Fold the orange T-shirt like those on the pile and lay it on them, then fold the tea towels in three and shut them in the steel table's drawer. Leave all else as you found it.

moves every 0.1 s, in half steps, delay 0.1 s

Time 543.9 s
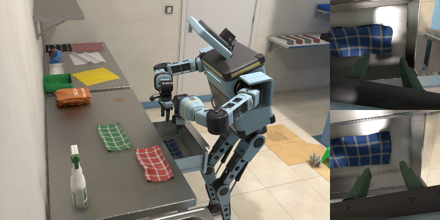C528 R510746695500600500459500591058e503699771 L530746643500600499507499400058e568684577

R500458497502490499500 L492460499502464499500e497480500
R500460497502490499500 L492460499500466500500
R500476497 L494476499500478500500
hold
hold
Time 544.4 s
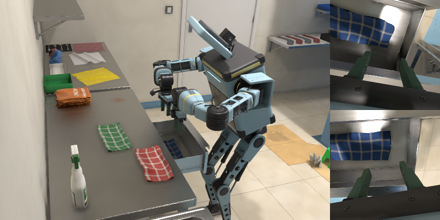C528 R510739695500600501454499589058e502695769 L528739643501600499531499405058e567681577

hold
B501500500
B510500500
L500500500 B524500500
R494502499500500500500 B534500500
B534500500
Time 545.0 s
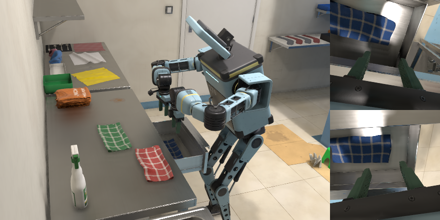C528 R503739692500600501454499589058e494695767 L520739641500600499531499405058e559681575

R497502500 B522500500
hold
hold
hold
hold
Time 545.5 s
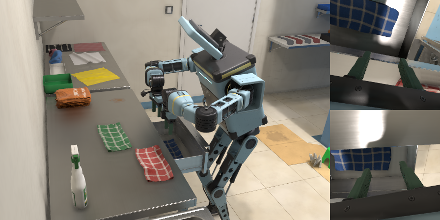C528 R498738691500600501454499589058e489695765 L516738639500600499531499405058e554681573

hold
hold
hold
hold
hold
